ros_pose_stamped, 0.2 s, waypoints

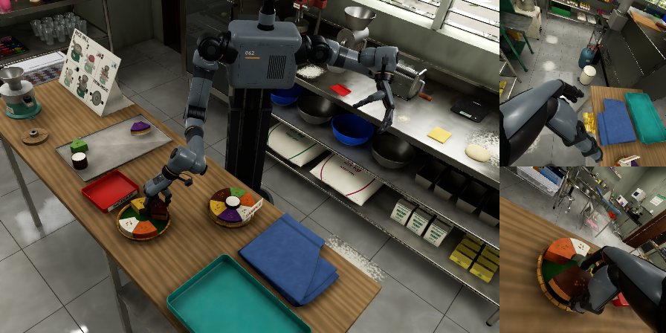R 551 -434 55, 1 -2 -100, 31 -95 2, 34, tips 18 11 124, 26 79 125, 6 45 64, -14 43 57. L 514 305 430, 32 -70 -64, -61 -67 42, 96, tips 17 13 122, 29 -106 124, 6 -107 125, -18 -107 121. Base. Camera 1587 -309 1188, -73 15 -67, 12 99 9
right_pose: {position: {x: 0.5509, y: -0.4336, z: 0.0551}, orientation: {x: 0.988, y: 0.157, z: 0.003, w: 0.008}}
right_gripper: {position: 0.0341}
right_thumb: {thumb_x: 0.0177, thumb_y: 0.0114, thumb_z: 0.1236}
right_index: {index_x: 0.0265, index_y: 0.0793, index_z: 0.1251}
right_middle: {middle_x: 0.0056, middle_y: 0.0447, middle_z: 0.0638}
right_ring: {ring_x: -0.0135, ring_y: 0.0427, ring_z: 0.0567}
left_pose: {position: {x: 0.5137, y: 0.3055, z: 0.4302}, orientation: {x: 0.869, y: -0.250, z: 0.277, w: 0.323}}
left_gripper: {position: 0.0960}
left_thumb: {thumb_x: 0.0168, thumb_y: 0.0126, thumb_z: 0.1220}
left_index: {index_x: 0.0291, index_y: -0.1059, index_z: 0.1235}
left_middle: {middle_x: 0.0056, middle_y: -0.1069, middle_z: 0.1246}
left_ring: {ring_x: -0.0180, ring_y: -0.1070, ring_z: 0.1210}
base: {forward: 0.0000, left: 0.0000, turn_left: 0.000}

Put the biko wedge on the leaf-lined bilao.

right_pose: {position: {x: 0.5481, y: -0.4345, z: 0.0443}, orientation: {x: 0.983, y: 0.181, z: 0.003, w: 0.008}}
right_gripper: {position: 0.0186}
right_thumb: {thumb_x: 0.0196, thumb_y: 0.0265, thumb_z: 0.1221}
right_index: {index_x: 0.0255, index_y: 0.0646, index_z: 0.1231}
right_middle: {middle_x: 0.0056, middle_y: 0.0442, middle_z: 0.0644}
right_ring: {ring_x: -0.0135, ring_y: 0.0428, ring_z: 0.0567}
left_pose: {position: {x: 0.5132, y: 0.3055, z: 0.4304}, orientation: {x: 0.869, y: -0.250, z: 0.278, w: 0.323}}
